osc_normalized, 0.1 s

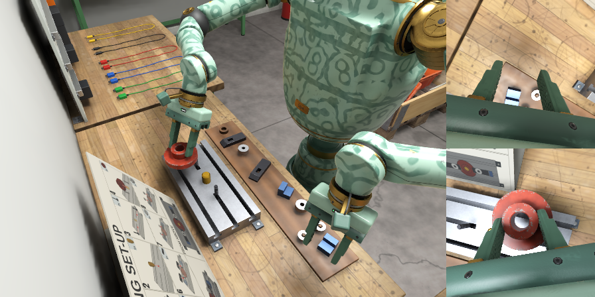R 526 -29 139, 43 19 -88, 42 -91 0, 47. L 394 368 126, 29 10 -95, 33 -94 0, 51. Base. Camera 694 545 688, -33 -65 -69, -88 48 -3

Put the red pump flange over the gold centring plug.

[-0.075, 0.098, -0.016, -0.004, 0.004, 0.049, 0.33, 0.000, 0.000, 0.000, 0.000, 0.000, 0.000, 0.08, 0.000, 0.000, 0.000]
